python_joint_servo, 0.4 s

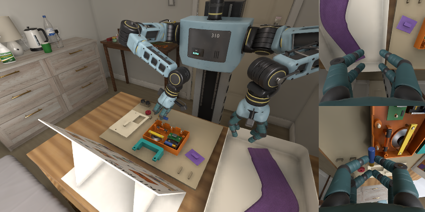R joints 102 15 -115 103 -91 88 -93, 418 -89 80, 9 -38 -92, 99 -1 10, 8, tips 19 -12 130, 19 12 130, -19 6 128, -19 -5 128. L joints 121 59 -124 110 104 -80 135, 442 263 155, -3 0 -100, 0 -100 0, 32, tips 19 24 131, 19 -24 131, -19 -24 131, -19 24 131. Torso joints 631. Base. Camera 914 242 563, -67 -45 -59, -53 85 -4
right.servo_j([1.778, 0.260, -2.007, 1.795, -1.580, 1.536, -1.618])
right.gripper.move(0.008)
right.move_thumb(0.019, -0.012, 0.130)
right.move_index(0.019, 0.012, 0.130)
right.move_middle(-0.019, 0.006, 0.128)
right.move_ring(-0.019, -0.005, 0.128)
left.servo_j([2.119, 1.021, -2.165, 1.927, 1.815, -1.396, 2.363])
left.gripper.move(0.032)
left.move_thumb(0.019, 0.024, 0.131)
left.move_index(0.019, -0.024, 0.131)
left.move_middle(-0.019, -0.024, 0.131)
left.move_ring(-0.019, 0.024, 0.131)
torso.move(0.631)
base.move(0.000, 0.000, 0.000)

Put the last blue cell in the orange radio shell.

right.servo_j([1.701, -0.078, -1.986, 1.315, -1.644, 1.531, -1.708])
right.gripper.move(0.000)
right.move_thumb(0.019, -0.001, 0.125)
right.move_index(0.019, -0.004, 0.123)
right.move_middle(-0.019, -0.004, 0.122)
right.move_ring(-0.019, 0.005, 0.122)
left.servo_j([2.120, 1.022, -2.164, 1.928, 1.815, -1.396, 2.364])
left.gripper.move(0.033)
left.move_index(0.019, -0.025, 0.131)
left.move_middle(-0.019, -0.025, 0.131)
left.move_ring(-0.019, 0.025, 0.131)
